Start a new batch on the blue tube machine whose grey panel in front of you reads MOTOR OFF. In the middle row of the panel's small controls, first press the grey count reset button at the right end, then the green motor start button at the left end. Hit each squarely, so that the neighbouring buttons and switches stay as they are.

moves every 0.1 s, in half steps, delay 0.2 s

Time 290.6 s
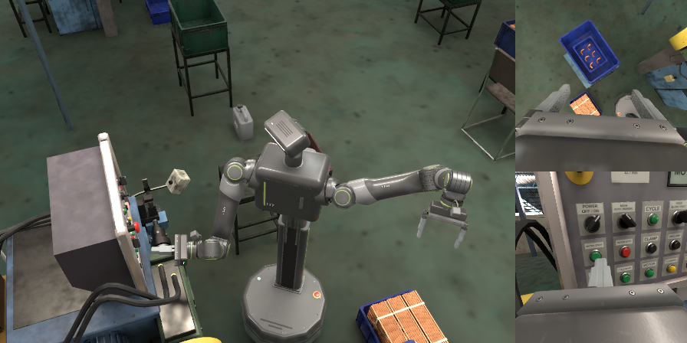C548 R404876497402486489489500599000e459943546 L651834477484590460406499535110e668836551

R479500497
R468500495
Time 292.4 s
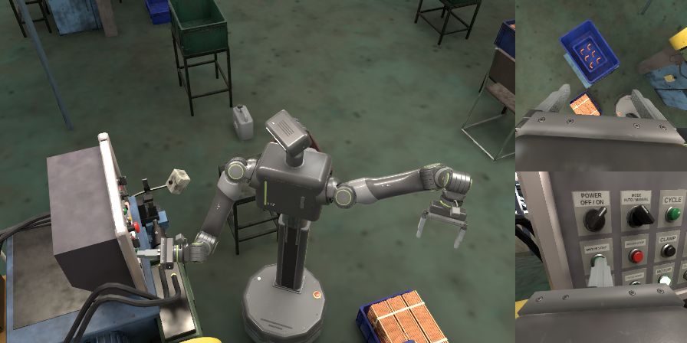C548 R393877494401487490490500599000e447939547 L650834477484590460406499535110e667835551

R580494530499500502540
R583494532499500502540 L508500509
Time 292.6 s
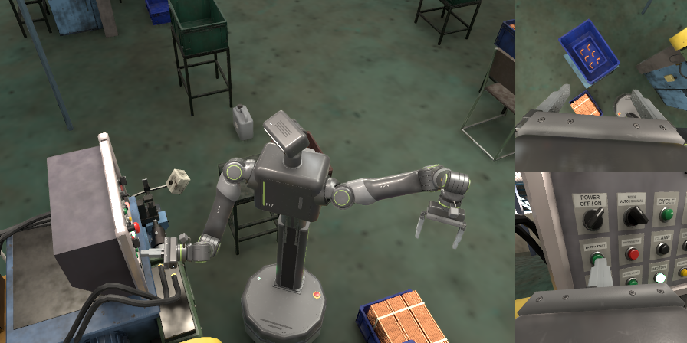C548 R401877497401487490490500599000e454942546 L650833477484590460406499535110e668836551

R575498530500500500540
R558500524500500500540
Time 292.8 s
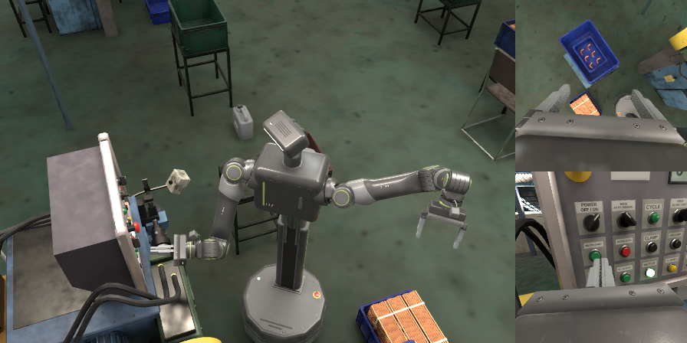C548 R408877499401487489489500599016e465945545 L651834477484590459406499535110e668836550

R537500519500500500540
R522502515500502500540
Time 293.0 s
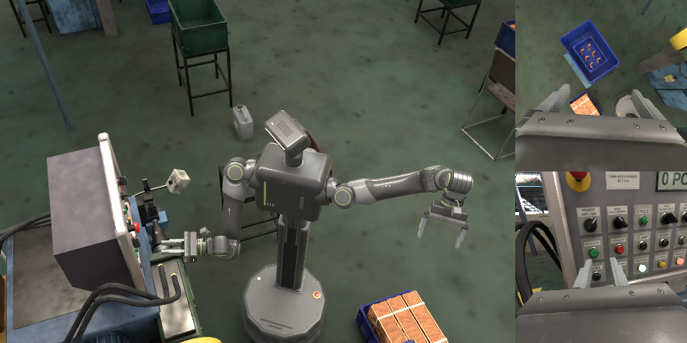C548 R416876501401487489489500599045e475946545 L652834477484590459406499535110e668836551

R515500511499502502540 L494498506
R508498507499500502536 L499498506
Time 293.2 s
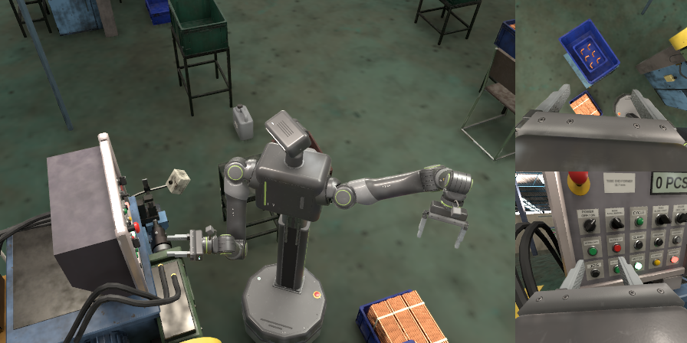C548 R419877503401487490489500599074e480946546 L651834477484590460406499535110e668835551

R504498505
hold
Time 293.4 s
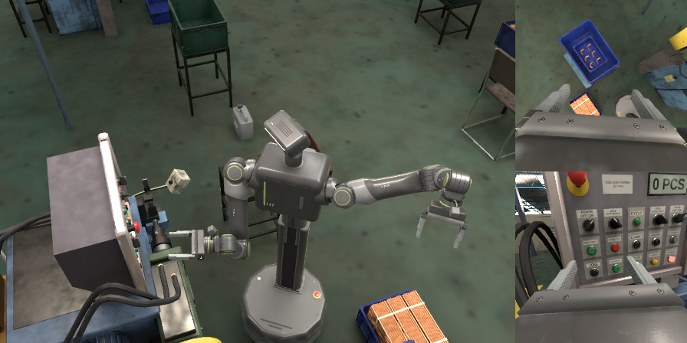C548 R420877503402486490490500599109e482946546 L651834477484590460406499535110e668836551

hold
hold
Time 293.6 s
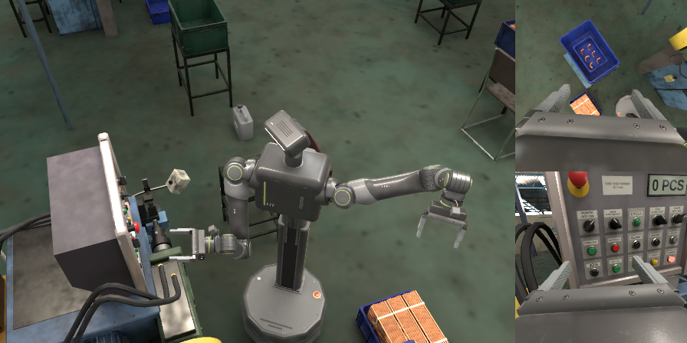C548 R421877503402486490489500599110e483947546 L651834477484590460406499535110e668836551

hold
hold
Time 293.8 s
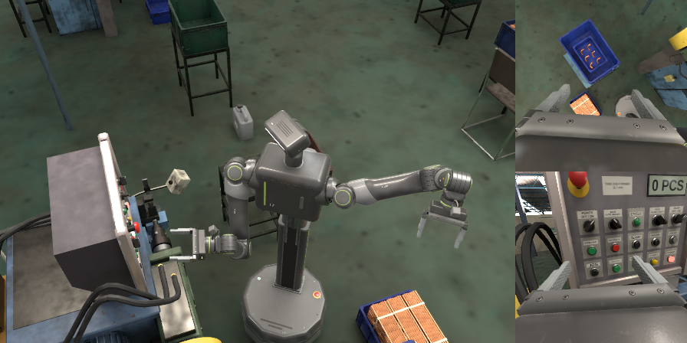C548 R420877503402486490489500599110e483947546 L651834477484590460406499535110e668836551

hold
hold
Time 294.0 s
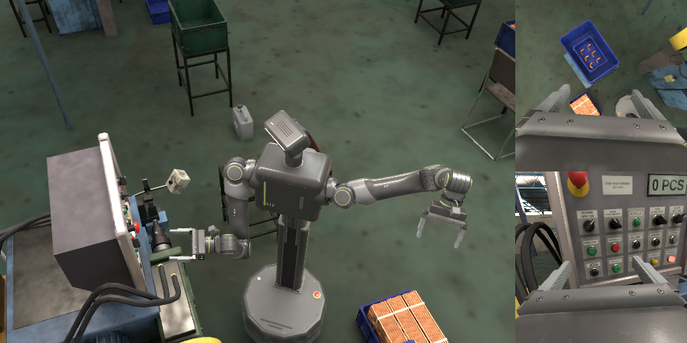C548 R420877503402486490489500599110e483947546 L651834477484590460406499535110e668836551

hold
hold
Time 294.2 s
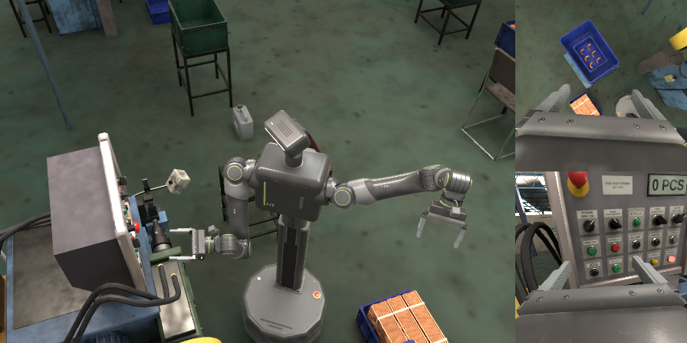C548 R420877503402486490489500599110e483947546 L651834477484590460406499535110e668836551

hold
hold
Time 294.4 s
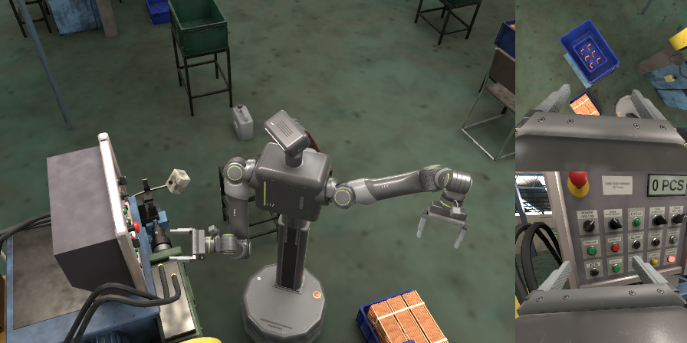C548 R420877503402486490489500599110e483947546 L651834477484590460406499535110e668836551

hold
hold
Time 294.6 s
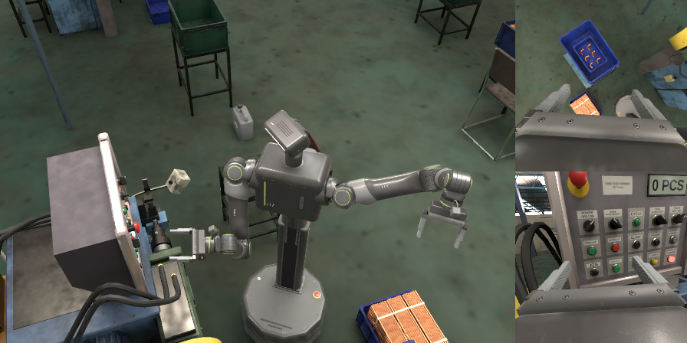C548 R420877503402486490489500599110e483947546 L651834477484590460406499535110e668836551

hold
hold
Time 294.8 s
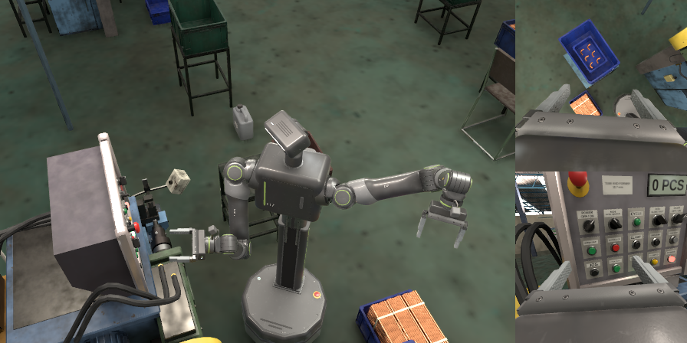C548 R420877503402486490489500599110e483947546 L651834477484590460406499535110e668836551

hold
hold
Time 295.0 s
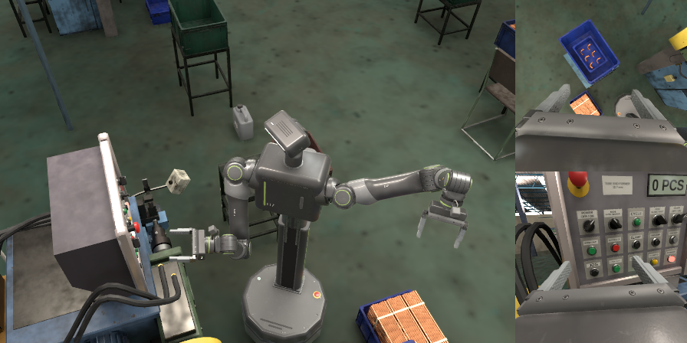C548 R420877503402486490489500599110e483947546 L651834477484590460406499535110e668836551

hold
hold
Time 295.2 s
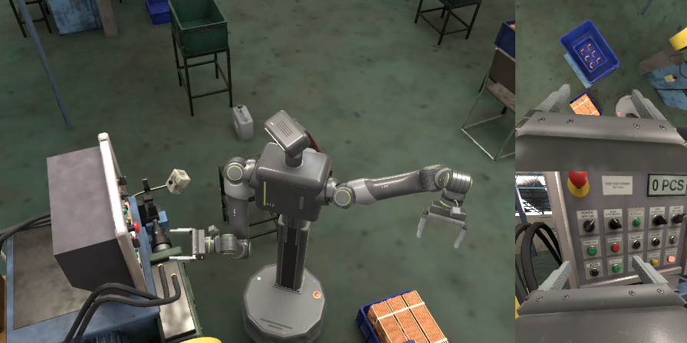C548 R420877503402486490489500599110e483947546 L651834477484590460406499535110e668836551

done
